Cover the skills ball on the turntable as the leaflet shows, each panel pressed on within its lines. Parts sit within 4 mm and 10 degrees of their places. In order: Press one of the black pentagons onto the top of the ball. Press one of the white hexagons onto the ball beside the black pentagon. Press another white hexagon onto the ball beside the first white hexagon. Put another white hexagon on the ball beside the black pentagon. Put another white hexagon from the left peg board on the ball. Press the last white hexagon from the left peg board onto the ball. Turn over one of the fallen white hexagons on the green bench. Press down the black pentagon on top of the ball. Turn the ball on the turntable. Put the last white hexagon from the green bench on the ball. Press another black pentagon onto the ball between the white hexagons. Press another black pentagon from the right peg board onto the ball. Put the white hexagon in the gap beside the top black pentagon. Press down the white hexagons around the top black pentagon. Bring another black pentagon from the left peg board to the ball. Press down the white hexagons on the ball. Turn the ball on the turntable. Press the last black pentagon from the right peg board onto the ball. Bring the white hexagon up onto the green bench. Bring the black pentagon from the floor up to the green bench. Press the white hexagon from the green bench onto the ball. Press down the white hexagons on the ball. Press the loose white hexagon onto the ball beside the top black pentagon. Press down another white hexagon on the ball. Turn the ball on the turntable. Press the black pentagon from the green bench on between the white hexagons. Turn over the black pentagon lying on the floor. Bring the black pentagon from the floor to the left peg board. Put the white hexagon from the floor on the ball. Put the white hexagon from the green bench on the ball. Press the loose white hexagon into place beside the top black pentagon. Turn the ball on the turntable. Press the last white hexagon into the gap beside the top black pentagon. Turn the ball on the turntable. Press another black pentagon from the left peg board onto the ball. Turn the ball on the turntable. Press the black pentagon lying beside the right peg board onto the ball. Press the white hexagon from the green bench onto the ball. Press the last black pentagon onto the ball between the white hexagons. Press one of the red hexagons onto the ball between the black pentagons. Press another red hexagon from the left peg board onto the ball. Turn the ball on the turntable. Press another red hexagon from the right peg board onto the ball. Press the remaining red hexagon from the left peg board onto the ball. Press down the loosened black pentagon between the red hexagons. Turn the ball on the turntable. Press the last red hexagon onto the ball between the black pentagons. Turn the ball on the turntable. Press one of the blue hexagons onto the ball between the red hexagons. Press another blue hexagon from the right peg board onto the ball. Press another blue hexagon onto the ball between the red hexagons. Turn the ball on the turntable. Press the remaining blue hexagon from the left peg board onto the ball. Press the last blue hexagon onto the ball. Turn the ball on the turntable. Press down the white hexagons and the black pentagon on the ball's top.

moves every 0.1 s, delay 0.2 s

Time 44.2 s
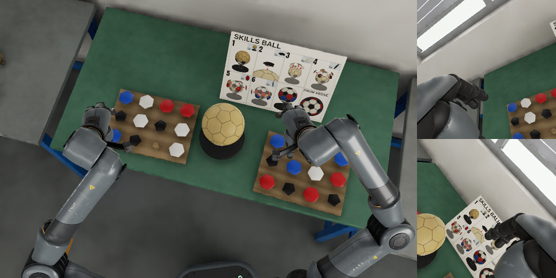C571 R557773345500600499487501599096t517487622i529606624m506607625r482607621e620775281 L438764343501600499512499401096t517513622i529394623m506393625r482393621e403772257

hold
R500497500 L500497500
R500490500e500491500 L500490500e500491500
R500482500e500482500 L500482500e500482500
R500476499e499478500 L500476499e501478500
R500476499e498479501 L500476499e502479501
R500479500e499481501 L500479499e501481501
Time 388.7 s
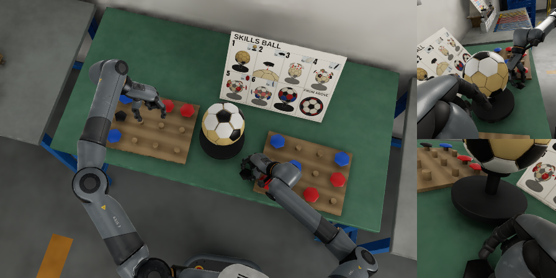C571 R540887347464591481466506594017t517523624i526569625m506544575r487541567e620842261 L457825380510591460403500477040t517493624i527415625m506456575r487460566e425777310

R500502500
hold
R501502500
R500500500
hold
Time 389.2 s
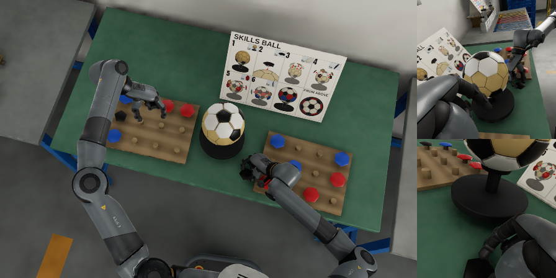C571 R540888347464591481466506594017t517523624i526569625m506544575r487541567e620843261 L457825380510591460403500477040t517493624i527415625m506456575r487460566e425777310

Rt499500500
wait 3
R501502500
R501503500t500503500i500498500
Rt500504499i500497499
R500503499t500511498i499491498m500500498r500500498
Rt501517496i499484496m500500497r500500497
Rt501519495i499483495
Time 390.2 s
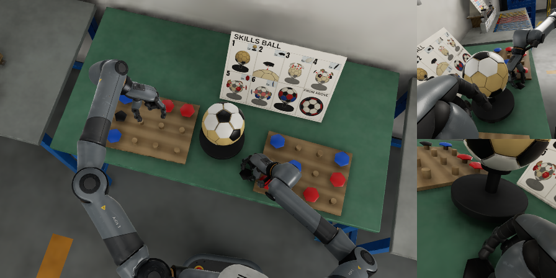C571 R540888347464591481466506594016t517524624i525568625m506544575r487541567e620843261 L457825380510591460403500477040t517493624i527415625m506456575r487460566e425777310

Rm500500497r500500497
Rm500500497r500500497
Rm500500497
Rm500500497r500500497
R500502500 Lt500497500i500503500
R500501500m500500497r500501497 L499497502t500492500i499509500
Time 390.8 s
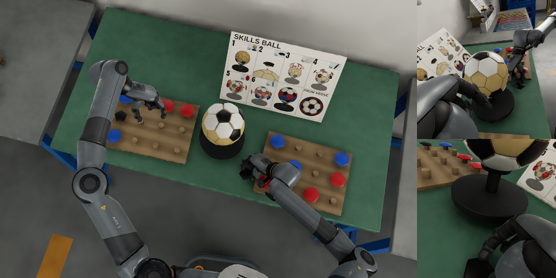C571 R540888347464591481466506594012t517527623i525567625m506544569r487541561e620843261 L457825380510591460403500477040t517493624i527415625m506456575r487460566e425777310

R501499500 L498493504500499500500t500489500i499512500
R501497500m500500497r500501498 L497491504500495500500t500490500i499512500
R500495500 L494491504500492500500t500492500i500505500
R499493499 L492492503500489500500t500498500
R500492499m500501499r500501499 L490494503499486500500t500499499i499505499m500500499
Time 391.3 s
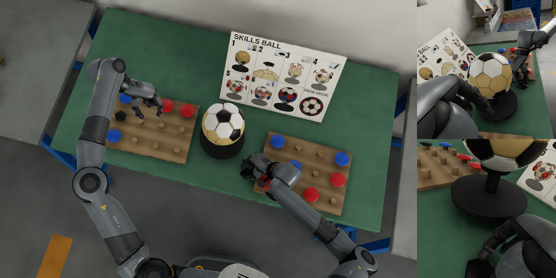C571 R540888347464591481466506594012t515527623i525567625m506544565r487542558e620843261 L456822382512591460404500472023t517482624i526428625m506456575r487460566e425776310

R500490500 L489497502499483500500t500500499i500502500m500500501
R499487500 L488499502500482500500t500498500i500502500m500500501
R499483500 L487500501500481500500t501491499i500506499m500500498r500500498
R499480500500499500500 L486501501500481500500t500497500i500500501m500500499r500500501e482494480
R498477500501499499500 L485502501500482500500t500495499i499505499m500500499r500500499e485493481
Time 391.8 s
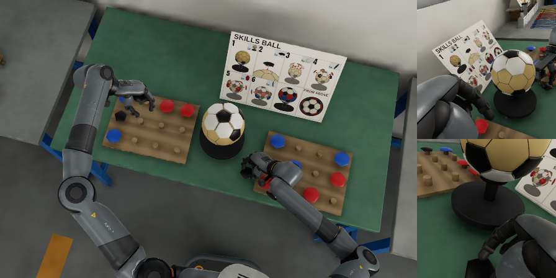C571 R540882347464591481466506594012t515527623i525567625m506545564r486543557e621841262 L450820384523590464416499445019t517479623i526431625m506456575r487460566e417774303

R497475499501499498500 L485503501500482500500t499502501i500496501m500500501r500500501e486494481
R496472499502499498500 L484505500500482500500
R495470499503499497500t503510498i499489497 L484506500500482500500
R494469499503498496500t503505499i500494498m500500499 L483508500500482500500t500501500i500499500
R493469499504497496500 L483509500500482500500
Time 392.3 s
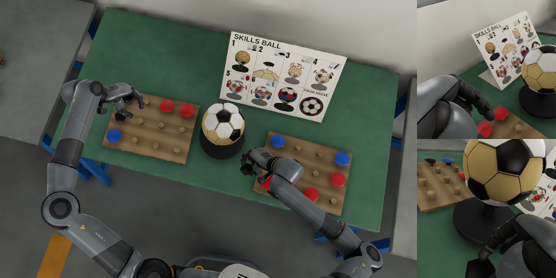C571 R539868347467593483465505593012t515527623i525567625m506545564r486543556e623838265 L442822384534590473441498420016t517476624i526431625m506456574r487460566e409771292

R492470499504497495500t502506499i499493498 L483510500500482500500
R492470499504498495500 L483510500500482500500
R490470498505498495500 L483512500499482500500
R489470498505497495500 L484513500499482500500
R488470499505497494500 L484514500500482500500
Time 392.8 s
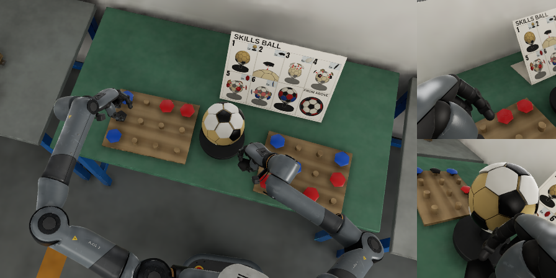C571 R535852347476596489461501592013t516526623i525567624m506545563r486543556e623832272 L433827385541590485472497404016t517477623i526431625m506456575r487460566e403771282

R487471499505497494500t501508498i499492498 L484514501500481500500
R487472498506497494500 L485515501500482500500
R486472498506497494500 L487515501500483500500
R484472499506497494500 L488515501500484500500
R483473499506497494500 L489514501500486500500
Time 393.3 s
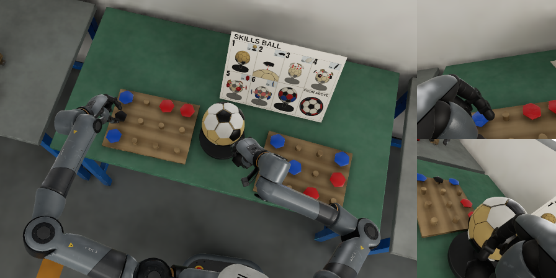C571 R528836346487599499456496589013t516527623i525567624m506545563r486543556e619826282 L424835386544590499506496400016t517477623i526431625m506456575r487460566e400771275

R482475499506497493500 L490513502500487500500
R481475500507496492500 L492513502500487500500e500499500
R479476500508496492500 L493513501499488500500
R478478500508496492500 L494511502500489500500
R477481501509496491500 L494512502500489500500
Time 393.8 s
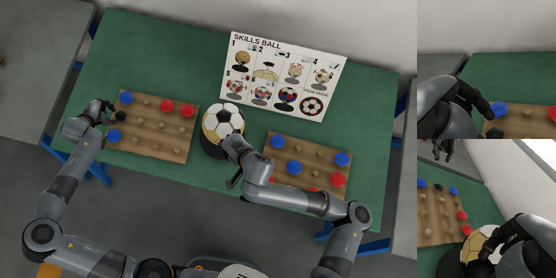C571 R519821346500599511449491586013t515527623i525567624m506545563r486543556e611816294 L419843388543590510532495405016t517477623i526431625m506456575r487460566e399771273

R477485503509495491500 L495512502500489500500
R479490504509495491500 L495513503500488500500
R481495505509495491500 L495513503500488500500
R483501506509496491500 L495514503500488500500
R486506508509496491500 L495514504500487500500
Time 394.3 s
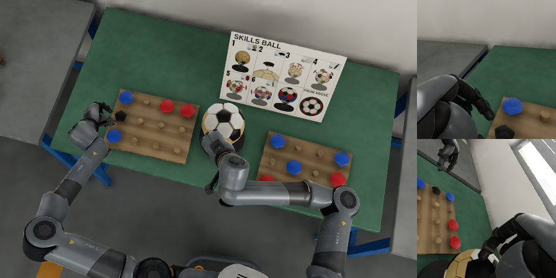C571 R507813348516595528440487579013t515527623i525567624m506545563r486543556e599806303 L415850389539590518552495415016t517477623i526431625m506456575r487460566e399773274

R489512510509495491500 L496516505500486500500
R491517511509495491500 L498518506499485500500
R495521512509496492500e497498501 L499520507499483500500
R498523512508496493500 L499521508500482500500
R501522511505497495500 L501521508500483500500
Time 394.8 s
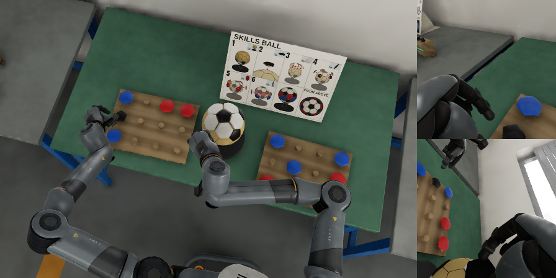C571 R501819354529585545431486571013t515527623i525567624m506545563r486543556e592802306 L413859392533590527572494431016t517477623i526431625m506456575r487460566e400776279

R503520509503498497500 L502520509500486501500
R503516507502499498500 L504519509500490501500
R503513506501499499500 L505517508500493500500e510507517
R502510505 L503512506e508505513
R502507503 L502507505500499500500
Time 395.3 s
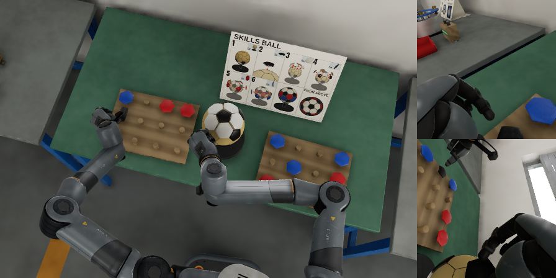C571 R502829360533578552427486567013t515527623i525567624m506545563r486543556e593804305 L414870397525591534588494452017t517477623i526431625m506456575r487460566e404783289

hold
L501500500
hold
hold
L500500500
Le497507497
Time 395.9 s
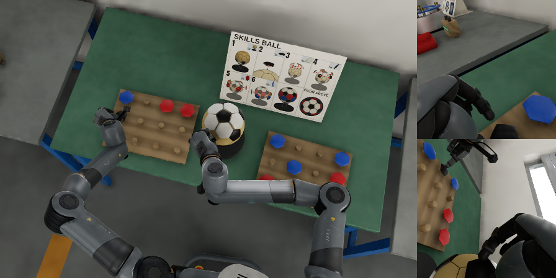C571 R502832361533578553427486567013t515527623i525567624m506545563r486543556e593805305 L414873399524591534589494454017t517477623i526431625m506456575r487460566e406784293

R500500500 L500500500e495513495
Le494515493
L500499500e494516493
Le496518494
Re500500500 Le496517494
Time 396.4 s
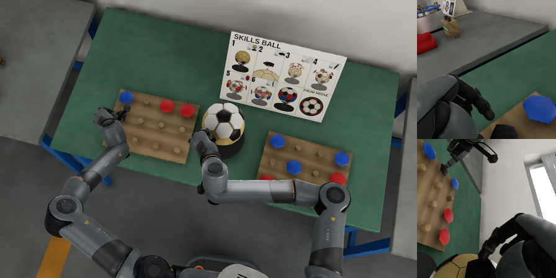C571 R502832361533578553427486567013t515527623i525567624m506545563r486543556e593805305 L414873399525591534589493454017t517477623i526431625m506456575r487460566e405789291

L501499501e496522493
Le497521493
Le498519494
L501500500500500501500e499521493
Le500522493
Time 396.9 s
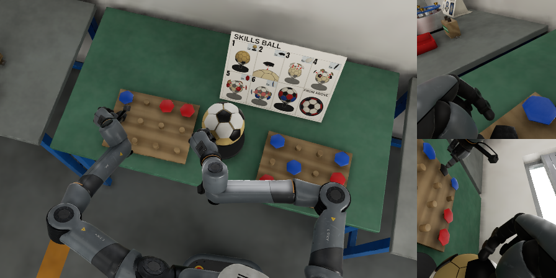C571 R502832361533578553427486567013t515527623i525567624m506545563r486543556e593805305 L414873399525591534588493454017t517477623i526431625m506456575r487460566e402798287

Le501522493
Le503526494
Le504527494
L500500500e506527494
Le505519496
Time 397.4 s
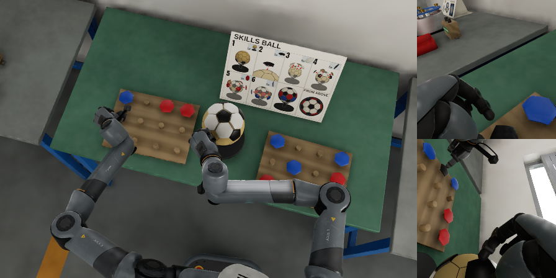C571 R502832361533578553427486567013t515527623i525567624m506545563r486543556e593805305 L414873399524591534589493454017t517477623i526431625m506456575r487460566e403811284

hold
hold
hold
R502504504498502503500 L503504504501499501500
R504509507495504506500 L505509507502498502500
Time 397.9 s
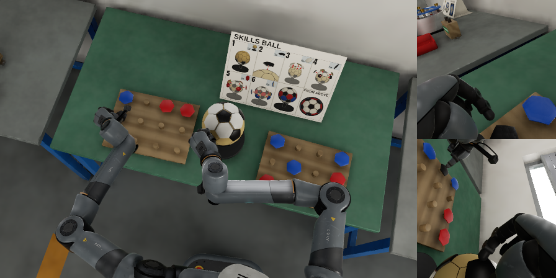C571 R502832361533578553427486567013t515527623i525567624m506545563r486543556e593805305 L414873399524591534589493454017t517477623i526431625m506456575r487460566e405819282

R506511509494504506500 L506511508502498502500
R506510508496503505500 L505511507501499502500
R504506506498502504500 L504508504
R503504504 L501505501501500501500
R502502502 L500505499
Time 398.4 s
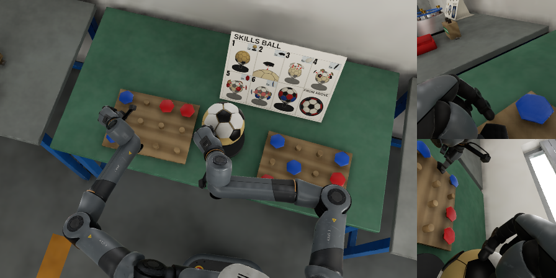C571 R504836364528585545432485572013t515527623i525567624m506545563r486543556e595808304 L417878403521591536590497456017t517477623i526431625m506456575r487460566e408822285

R501501501 L499505499t500498500i500502500
R501500501 Lt501495499i500505499
R501500501 Lt500498500i500502500
Rt502509498 Lt501496499i500504499
Lt500493499i499506499m500500497r500500497
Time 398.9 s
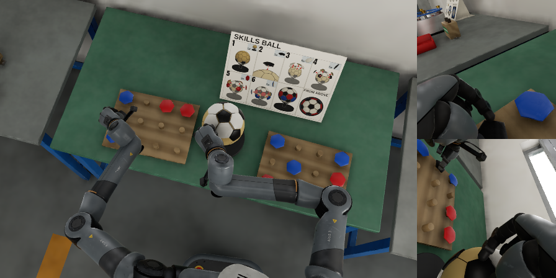C571 R505837365528585544433484572013t516527623i525567624m506545563r486543556e595809303 L417880403520591537590498456013t517475623i525434625m506456575r487460566e409824285

Li499507498
Rt502511497i499490497 Lt500492499m500500497r500500497
Rt502513497i499488496 Lm500500497r500500497
Rt503514496i499486495 Lm500500497r500500497
Rt503516496i499484495 Lt501493498m500500497r500500497
